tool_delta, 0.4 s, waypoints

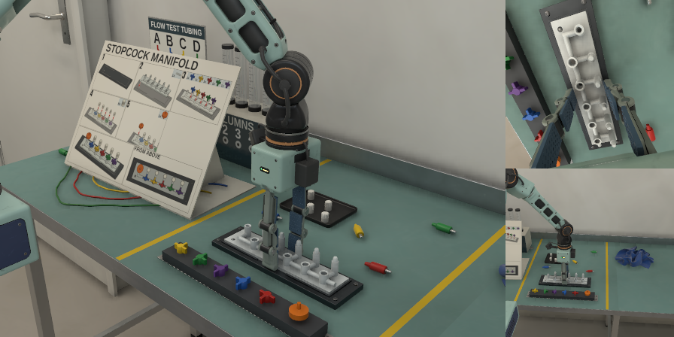R 45 487 796, -1 100 0, 69 1 72, 49. Base. Camera 520, 0 40 92, 100 1 0

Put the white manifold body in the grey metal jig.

R500501501499499500494 B500500500
